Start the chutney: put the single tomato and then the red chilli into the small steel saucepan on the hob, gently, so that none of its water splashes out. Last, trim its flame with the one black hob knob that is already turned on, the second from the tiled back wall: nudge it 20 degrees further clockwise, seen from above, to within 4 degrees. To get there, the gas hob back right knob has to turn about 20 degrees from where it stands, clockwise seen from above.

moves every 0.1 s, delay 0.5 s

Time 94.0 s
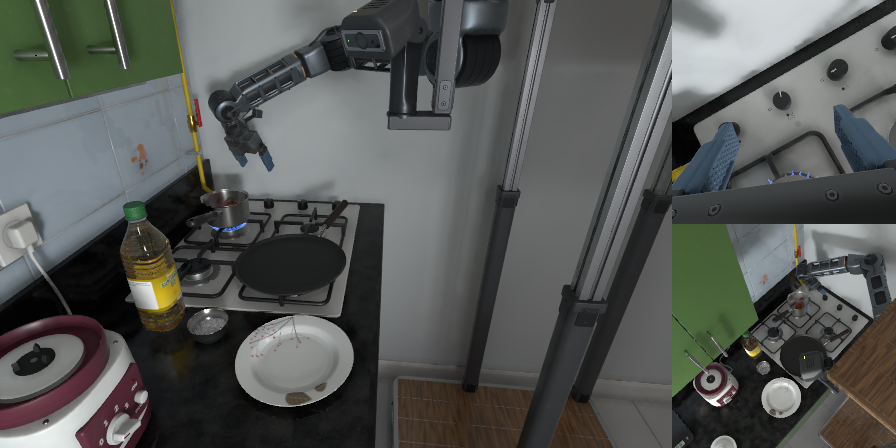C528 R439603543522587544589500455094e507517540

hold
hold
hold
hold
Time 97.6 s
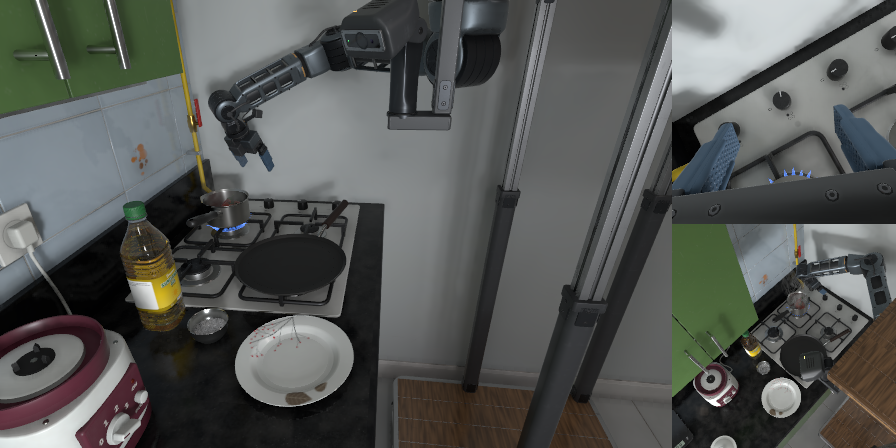C528 R439603543522587544589500455094e507517540

hold
hold
hold
hold
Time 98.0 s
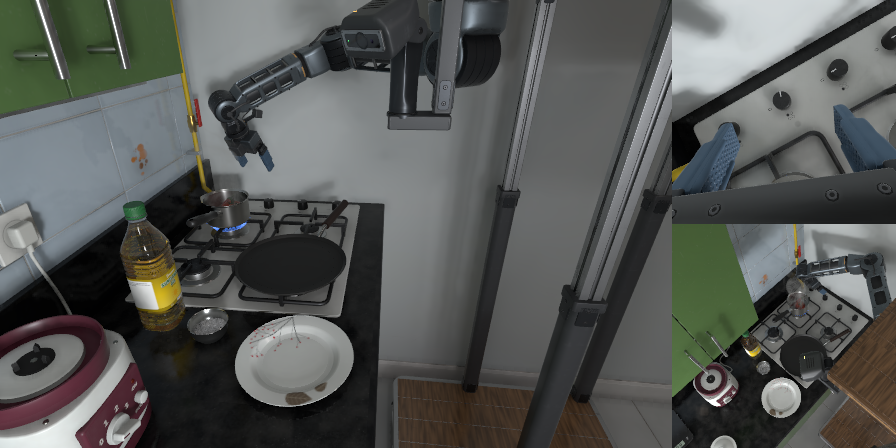C528 R439603543522587544589500455094e507517540

hold
hold
hold
hold
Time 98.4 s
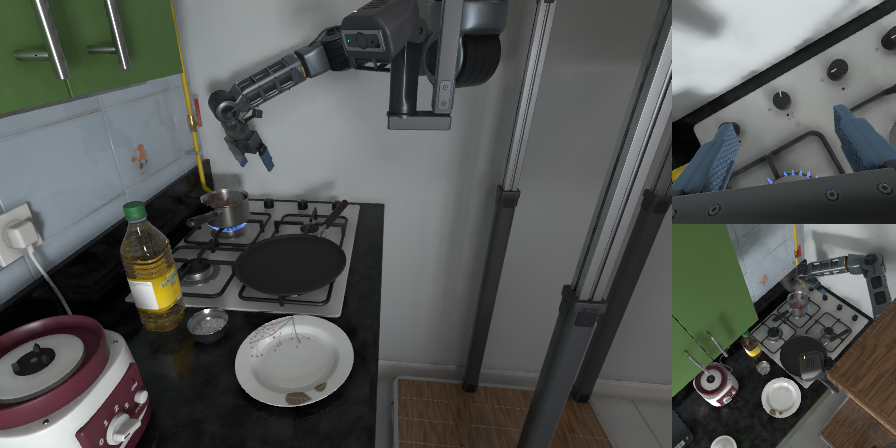C528 R439603543522587544589500455094e507517540

hold
hold
hold
hold
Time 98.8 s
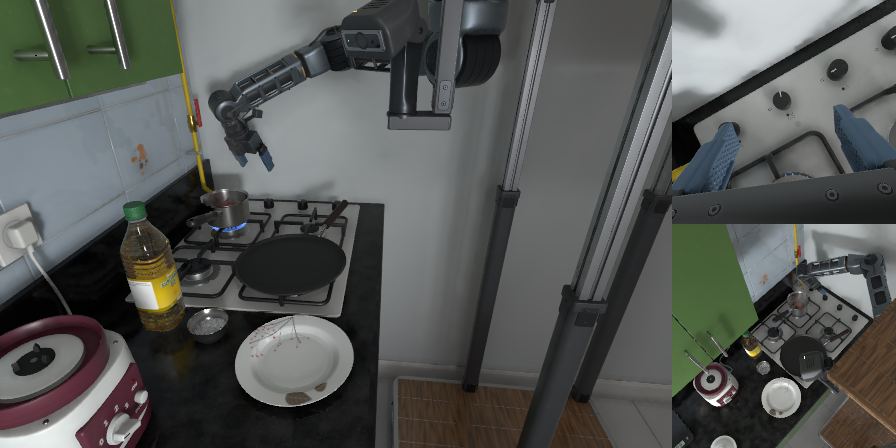C528 R439603543522587544589500455094e507517540

hold
hold
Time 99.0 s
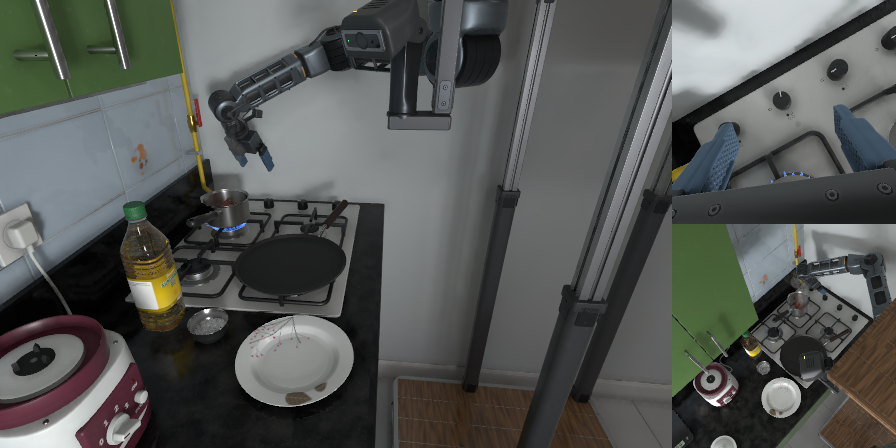C528 R439603543522587544589500455094e507517540

hold
hold
hold
hold
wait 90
done
